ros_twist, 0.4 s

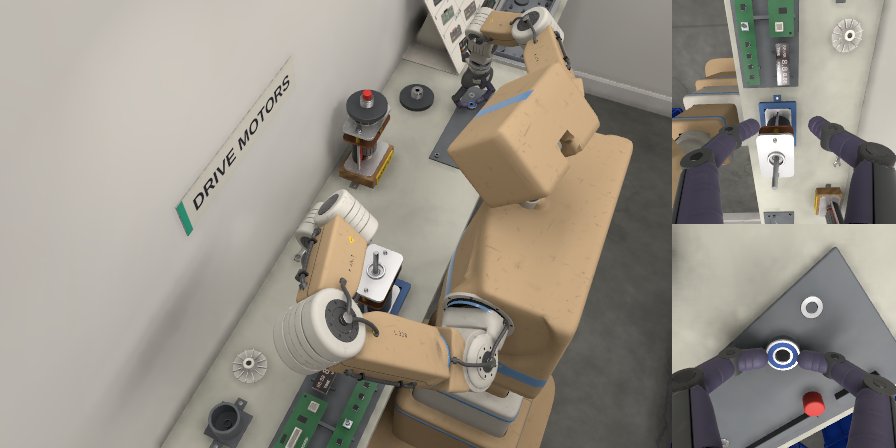R 285 -668 11, 0 0 -100, -70 -71 0, 24, tips 0 -22 130, 0 19 130. L 296 216 316, 0 0 -100, 100 1 0, 46, tips 0 31 146, 0 -31 146. Base. Camera 3 687 1388, 28 -49 -83, -89 -45 -4

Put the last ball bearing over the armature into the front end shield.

right_twist: {linear: {x: 0.000, y: 0.065, z: 0.064}, angular: {x: 0.00, y: 0.00, z: 0.00}}
right_gripper: {position: 0.008}
right_thumb: {thumb_x: 0.000, thumb_y: 0.004, thumb_z: -0.002}
right_index: {index_x: 0.000, index_y: -0.008, index_z: -0.005}
left_twist: {linear: {x: 0.000, y: 0.000, z: 0.000}, angular: {x: 0.00, y: 0.00, z: 0.00}}
left_gripper: {position: 0.046}
left_thumb: {thumb_x: 0.000, thumb_y: 0.000, thumb_z: 0.000}
left_index: {index_x: 0.000, index_y: 0.000, index_z: 0.000}
cmd_vel: {linear: {x: 0.000, y: 0.000}, angular: {z: 0.000}}
